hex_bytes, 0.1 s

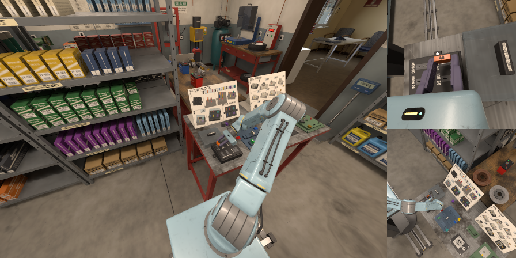R 160 625 543, -78 53 -32, -38 -1 93, 28. Base. Camera 1581, 0 69 72, 100 0 0

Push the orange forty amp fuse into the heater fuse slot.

7D97F781D800800800FFF800800800
